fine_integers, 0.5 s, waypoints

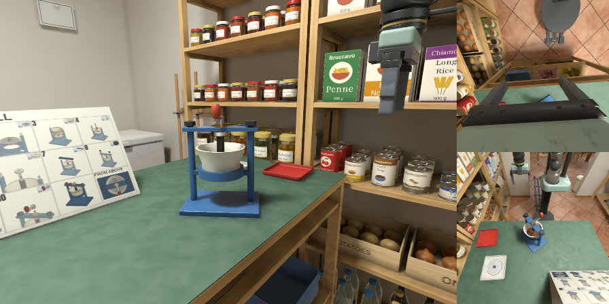R 367 -326 268, 0 0 -100, 0 100 0, 110. Base. Camera 293 211 292, 65 -73 -22, -75 -66 -2
36670,-32606,26801,5,31389,-3,11000,0,0,0

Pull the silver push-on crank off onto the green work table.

36820,-32595,26745,2,31414,6,11000,11167,1,-17
